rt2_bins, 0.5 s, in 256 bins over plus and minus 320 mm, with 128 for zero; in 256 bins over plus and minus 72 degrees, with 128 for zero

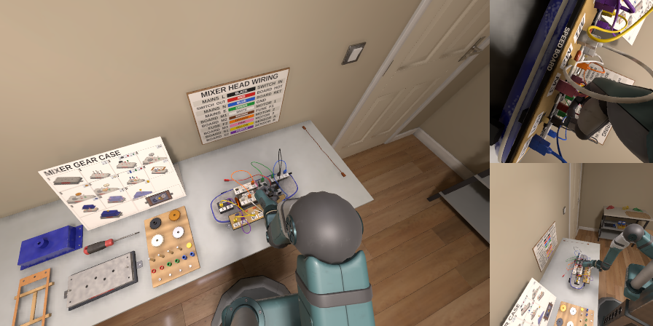R 108 564 117, 61 68 -40, -75 66 -3, 0, tips 17 44 107, 19 55 108, 6 46 62. Base. Head 82 58. Camera -50 238 856, 7 52 -85, 99 -14 0

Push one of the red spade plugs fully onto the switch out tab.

0 128 128 132 128 128 128 255 128 128 129 128 128 129 128 128 128 128 128 128 128 128
